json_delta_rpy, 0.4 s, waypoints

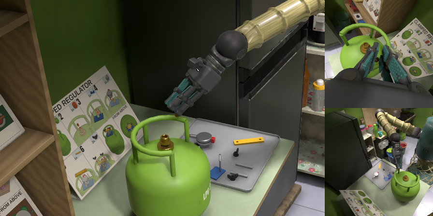R 739 -39 354, 54 54 -65, 71 -70 0, 12. Camera 131 1133 1167, 41 -74 -53, -89 -45 -7

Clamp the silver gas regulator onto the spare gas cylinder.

{"arm": {"position": {"x": 2.8, "y": 29.1, "z": -1.1}, "grip": 0.00}}
